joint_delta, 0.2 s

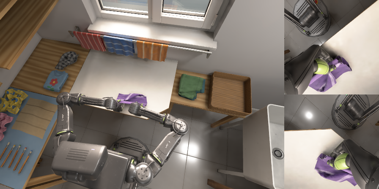R joints 79 31 -86 115 66 -90 -97, 461 -87 844, 79 1 -62, -62 1 -79, 0, tips 13 37 125, 20 51 126, 3 49 125, -13 47 122, -28 49 109. L joints 85 32 -93 117 69 -86 -95, 455 99 845, 78 0 -62, 62 0 78, 0, tips 13 -39 125, 17 -53 126, 4 -53 127, -13 -47 122, -28 -49 109. Torso joints 333. Base. Camera 148 -242 1887, 36 16 -92, 25 -97 -7

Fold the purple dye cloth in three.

R491502496523503492520500t506529487i500483493m501494497r500500500l500500500 L491504497525499496520500t505470487i503518492m501510495r500500500l500500500 B500500500
